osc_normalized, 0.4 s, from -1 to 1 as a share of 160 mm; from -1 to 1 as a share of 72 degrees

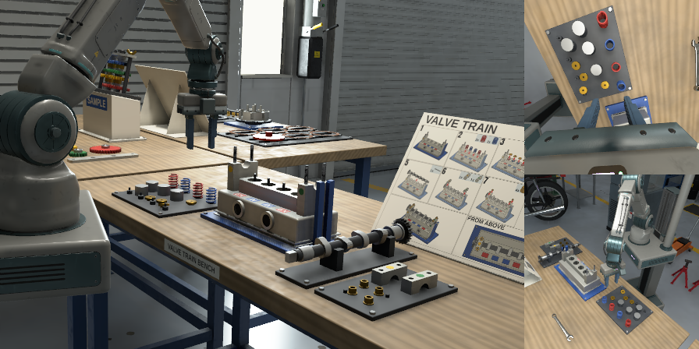R 447 391 978, -1 0 -100, 99 13 -1, 44. Base. Camera 50 -1123 1244, 34 92 -21, 94 -34 4

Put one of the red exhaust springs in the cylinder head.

[0.039, 0.267, -0.335, 0.001, -0.005, 0.136, 0.20, 0.000, 0.000, 0.000]
